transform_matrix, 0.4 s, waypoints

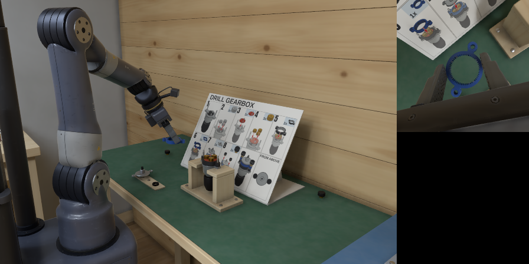R 420 121 148, 47 -16 -87, -34 -94 -1, 51. Base. Camera -193 -830 492, 58 77 -28, 80 -60 -1
matrix: 0.814 -0.342 0.469 0.420 -0.301 -0.940 -0.163 0.121 0.496 -0.008 -0.868 0.148; gripper: 0.051
base: 0.000 0.000 0.000

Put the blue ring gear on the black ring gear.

matrix: 0.573 -0.750 0.330 0.426 -0.654 -0.661 -0.369 -0.037 0.494 -0.004 -0.869 0.189; gripper: 0.041
